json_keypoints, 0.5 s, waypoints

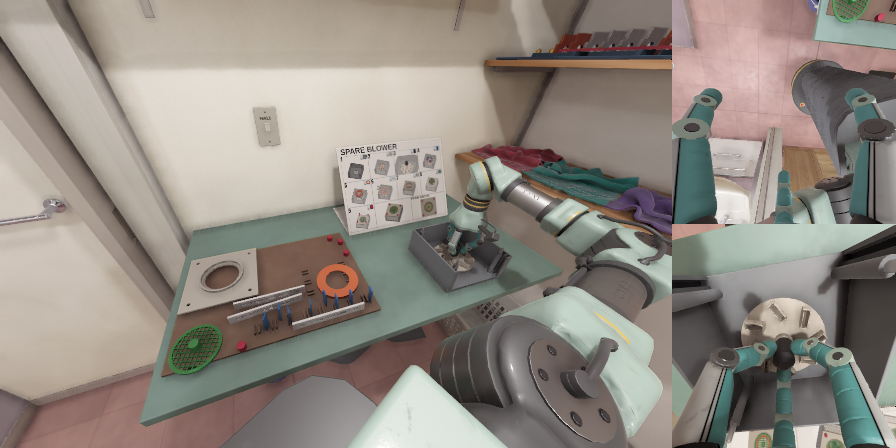R 222 -678 64, 0 0 -100, 89 45 0, 19, tips 0 -18 146, 16 8 147, -15 9 147. L 319 265 347, 0 0 -100, 22 -98 0, 142, tips 0 82 147, 71 -41 147, -71 -41 147. Base. Head -42 36. Camera 88 -61 528, 60 -54 -59, -67 -74 0
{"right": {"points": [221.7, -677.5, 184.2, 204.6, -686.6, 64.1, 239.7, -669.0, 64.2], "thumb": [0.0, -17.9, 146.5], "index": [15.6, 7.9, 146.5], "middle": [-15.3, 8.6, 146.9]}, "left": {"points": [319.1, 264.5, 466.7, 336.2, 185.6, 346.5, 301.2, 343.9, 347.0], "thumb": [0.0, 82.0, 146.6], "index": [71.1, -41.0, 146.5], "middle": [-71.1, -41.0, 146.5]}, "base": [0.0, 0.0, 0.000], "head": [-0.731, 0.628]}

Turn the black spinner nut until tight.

{"right": {"points": [223.2, -676.4, 183.4, 212.4, -671.2, 63.3, 233.5, -683.5, 63.4], "thumb": [0.0, -5.4, 140.5], "index": [-0.2, 1.2, 138.6], "middle": [0.5, -1.6, 138.0]}, "left": {"points": [319.3, 264.5, 466.8, 336.4, 185.6, 346.6, 301.4, 343.8, 347.0]}, "base": [0.0, 0.2, 0.000]}
